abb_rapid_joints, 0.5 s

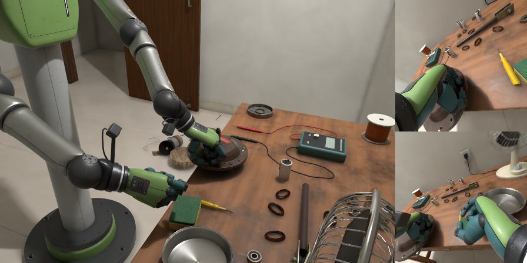R joints 45 17 -32 34 109 -40 -20, 731 -153 821, 8 86 -50, 100 -7 3, 5, tips 18 33 107, 18 61 108, 6 44 74, -10 40 66, -22 39 59. L joints 60 -11 -77 22 15 -57 85, 718 16 763, 8 3 -100, -88 -47 -9, 8, tips 17 -31 106, 18 -64 108, 6 -43 72, -10 -40 64, -22 -40 57. Camera 1103 -649 1318, -47 73 -50, 84 54 1
T_ROB_R: MoveAbsJ [45.0,17.3,-31.6,33.8,109.3,-40.2,-20.0], vmax, fine, tool0;
T_ROB_R: g_MoveTo 4.7;
T_ROB_R: Set_thumb [17.6,32.7,106.8];
T_ROB_R: Set_index [17.9,61.0,107.9];
T_ROB_R: Set_middle [6.4,43.6,74.0];
T_ROB_R: Set_ring [-10.2,40.5,65.5];
T_ROB_R: Set_little [-21.8,39.1,59.3];
T_ROB_L: MoveAbsJ [59.6,-11.3,-77.1,22.4,15.5,-57.3,85.3], vmax, fine, tool0;
T_ROB_L: g_MoveTo 7.6;
T_ROB_L: Set_thumb [17.5,-30.9,106.4];
T_ROB_L: Set_index [17.8,-63.6,108.3];
T_ROB_L: Set_middle [6.1,-43.4,72.3];
T_ROB_L: Set_ring [-9.6,-40.3,63.8];
T_ROB_L: Set_little [-21.7,-40.0,57.0];

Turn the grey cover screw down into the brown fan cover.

T_ROB_R: g_MoveTo 4.8;
T_ROB_R: Set_thumb [17.7,31.8,106.8];
T_ROB_R: Set_index [18.0,61.4,107.8];
T_ROB_R: Set_middle [6.3,43.6,73.7];
T_ROB_R: Set_ring [-10.2,40.5,65.7];
T_ROB_R: Set_little [-21.6,39.0,59.2];
T_ROB_L: MoveAbsJ [60.1,-13.4,-76.9,18.7,15.4,-57.3,86.0], vmax, fine, tool0;
T_ROB_L: g_MoveTo 1.2;
T_ROB_L: Set_thumb [17.5,-35.8,106.5];
T_ROB_L: Set_index [18.8,-57.6,108.3];
T_ROB_L: Set_middle [6.1,-43.5,74.1];
T_ROB_L: Set_ring [-9.6,-40.2,65.7];
T_ROB_L: Set_little [-20.8,-39.0,60.0];
